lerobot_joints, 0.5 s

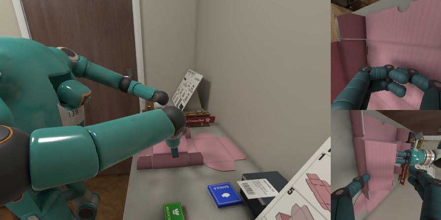R joints 60 59 -57 94 114 -49 -66, 496 -99 114, 10 76 -65, -11 66 75, 85, tips 0 -44 146, 12 57 146, -12 57 146. L joints 61 35 -59 85 85 -58 -40, 473 -17 23, 0 -59 -81, 0 81 -59, 0, tips 0 27 127, 12 21 97, -12 21 97. Torso joints 482. Base. Camera 430 -647 425, 8 94 -33, 100 -9 -2
{"right_j1.pos": 59.5, "right_j2.pos": 59.5, "right_j3.pos": -56.8, "right_j4.pos": 94.1, "right_j5.pos": 113.6, "right_j6.pos": -48.7, "right_j7.pos": -65.6, "right_grip.pos": 67, "right_thumb_x.pos": 0.0, "right_thumb_y.pos": -44.3, "right_thumb_z.pos": 146.1, "right_index_x.pos": 11.5, "right_index_y.pos": 57.4, "right_index_z.pos": 146.4, "right_middle_x.pos": -11.5, "right_middle_y.pos": 57.4, "right_middle_z.pos": 146.4, "left_j1.pos": 61.2, "left_j2.pos": 35.4, "left_j3.pos": -59.0, "left_j4.pos": 85.3, "left_j5.pos": 85.0, "left_j6.pos": -58.4, "left_j7.pos": -40.2, "left_grip.pos": 0, "left_thumb_x.pos": 0.0, "left_thumb_y.pos": 26.5, "left_thumb_z.pos": 126.5, "left_index_x.pos": 11.5, "left_index_y.pos": 21.4, "left_index_z.pos": 97.5, "left_middle_x.pos": -11.5, "left_middle_y.pos": 21.4, "left_middle_z.pos": 97.5, "t1.pos": 482.3, "forward.pos": 0.0, "left.pos": 0.0, "turn_left.pos": 0.0}

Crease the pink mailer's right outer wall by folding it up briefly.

{"right_j1.pos": 58.1, "right_j2.pos": 58.3, "right_j3.pos": -55.2, "right_j4.pos": 93.1, "right_j5.pos": 115.7, "right_j6.pos": -48.6, "right_j7.pos": -68.3, "right_grip.pos": 79, "right_thumb_x.pos": 0.0, "right_thumb_y.pos": -59.5, "right_thumb_z.pos": 146.1, "right_index_x.pos": 11.5, "right_index_y.pos": 58.5, "right_index_z.pos": 146.0, "right_middle_x.pos": -11.5, "right_middle_y.pos": 58.5, "right_middle_z.pos": 146.0, "left_j1.pos": 60.0, "left_j2.pos": 35.1, "left_j3.pos": -58.5, "left_j4.pos": 84.3, "left_j5.pos": 86.0, "left_j6.pos": -57.2, "left_j7.pos": -42.7, "left_grip.pos": 0, "left_thumb_x.pos": 0.0, "left_thumb_y.pos": 30.8, "left_thumb_z.pos": 129.7, "left_index_x.pos": 11.5, "left_index_y.pos": 21.5, "left_index_z.pos": 97.5, "left_middle_x.pos": -11.5, "left_middle_y.pos": 21.5, "left_middle_z.pos": 97.5, "t1.pos": 481.2, "forward.pos": 0.0, "left.pos": 0.1, "turn_left.pos": 0.0}
